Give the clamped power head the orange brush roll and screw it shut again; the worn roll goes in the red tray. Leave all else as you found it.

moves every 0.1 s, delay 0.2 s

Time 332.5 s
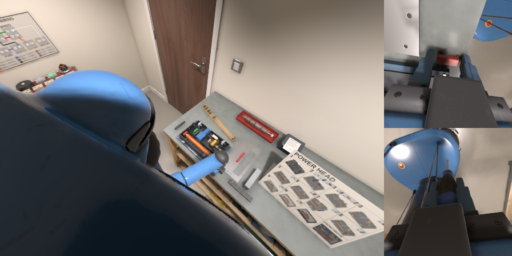C556 R559735214500600500566500425030e508635167 L537725317500600500429500429036e469653278 E544556

hold
L500499500
L500495500
L500490500
L500484500
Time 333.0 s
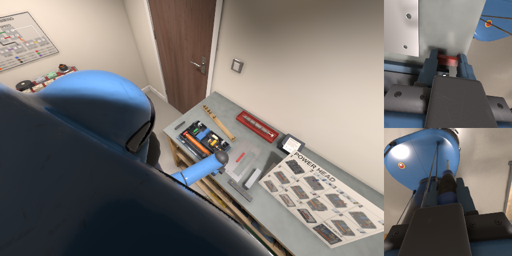C556 R559735214500600500566500425030e508635167 L537724317500600500429500429036e468653277 E544556

L500481500
L500487500
hold
hold
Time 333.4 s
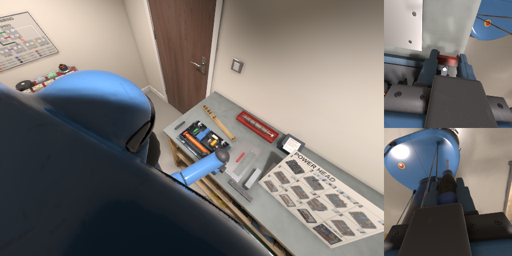C556 R559735214500600500566500425030e508635167 L537717317500600500429500429036e468653277 E544556

hold
hold
L501480501
L501461503
L499462510
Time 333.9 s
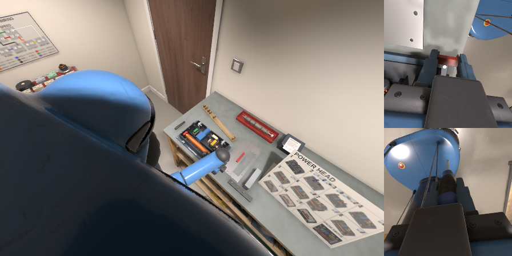C556 R559735213500600500566500425030e508635167 L537716316500600499429499429036e468653277 E544556

L496473518
L492484529
L489492538
L486497542
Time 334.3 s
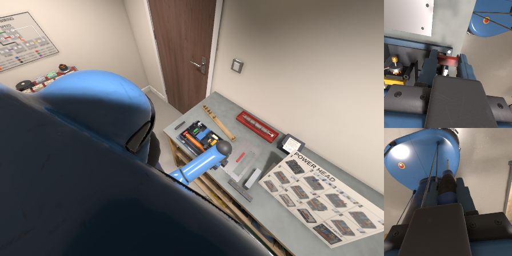C556 R559735214500600500566500425030e508635168 L536702323500600499429500429036e471653279 E544556

L485499540
L490499524
L496499508
hold
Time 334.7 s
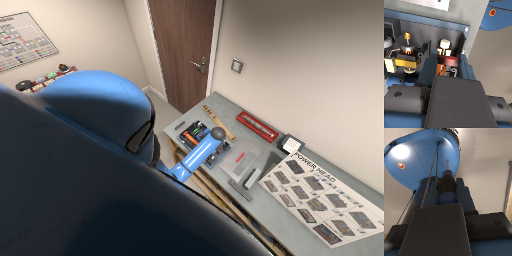C556 R559735213500600500566500425030e508635167 L530700339500600499429499429036e475653283 E544556

L500500499501500500500
hold
L500502500
L501510500
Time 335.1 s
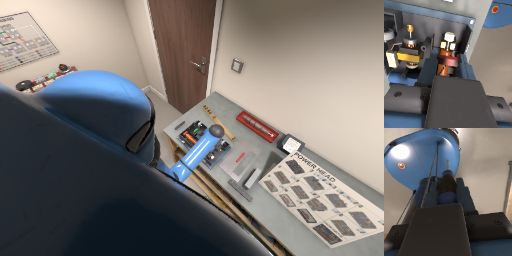C556 R559735214500600500566500425030e508635168 L530700340500600500429500429036e475653283 E544556

L501518500
L500520500
L500519499
L500515499
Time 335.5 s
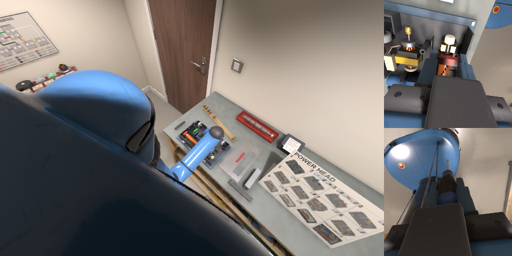C556 R559735213500600500566500425030e508635167 L530706340500600500429500429036e474653283 E544556

L500510500
L500505500
hold
hold
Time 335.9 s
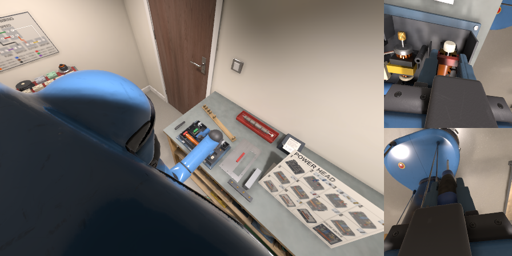C556 R559735214500600500566500425030e508635167 L530712340500600500429500429036e474653283 E544556

hold
L500504500
L500508500
L501509500
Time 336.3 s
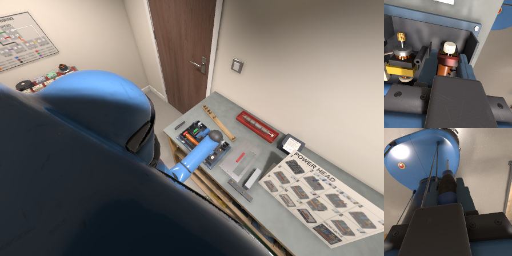C556 R559735214500600500566500425030e508635167 L530712340500600500429500429036e474653283 E544556

L500512500
L500513500
L501511500
L501508500
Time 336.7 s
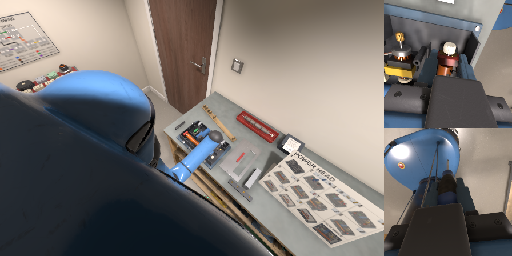C556 R559735214500600500566500425030e508636169 L531713341500600501429501429036e475653284 E544556

L501504500
L501501500
L501497500
hold
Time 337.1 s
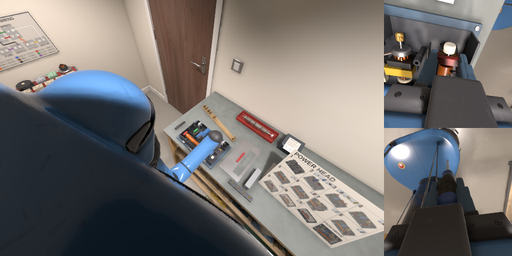C556 R559735214500600500566500425030e508635167 L530713340500600500429500429036e475653283 E544556

hold
hold
L501498500
L501499500500500500510
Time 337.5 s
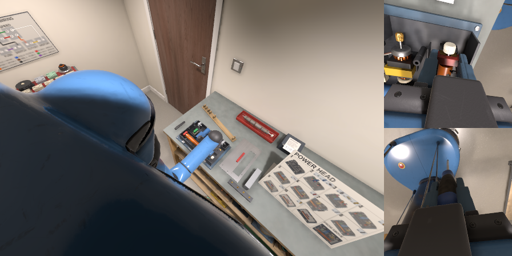C556 R559735213500600500566500425030e508635167 L530713340500600500429500429036e474653282 E544556

L501499500500500500508
hold
hold
hold
hold
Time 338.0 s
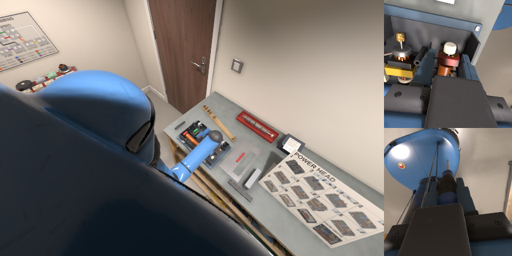C556 R559735214500600500566500425030e508635167 L530713340500600500429500429044e474653283 E544556

L499498500
L500487500
L500476500500499500479
L499473505500496500500
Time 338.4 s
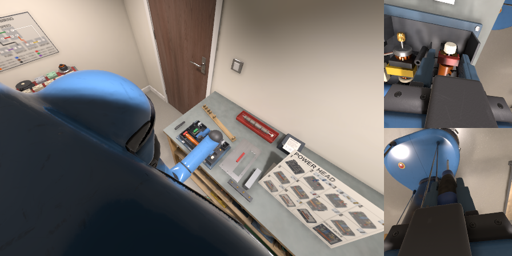C556 R559735214500600500566500425030e508635167 L530710340500600500429500429044e474653283 E544556

L497477512500493499500
L495487521500489499500
L494496527500485499500
L492500530500482499500
